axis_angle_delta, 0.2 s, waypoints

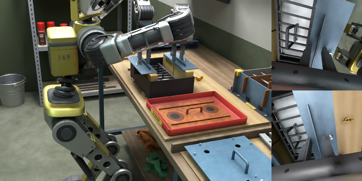R 429 -70 135, 0 0 -100, 100 1 0, 26. L 269 -73 135, 0 0 -100, -100 -1 0, 26. Base. Camera -150 -1295 601, 27 86 -43, 96 -29 2

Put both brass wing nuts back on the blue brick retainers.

right position: 0.0 0.0 0.3
left position: 0.0 0.0 0.6; rotation: 0.41 0.86 -0.30 0.1
base: 0.0 0.0 0.0
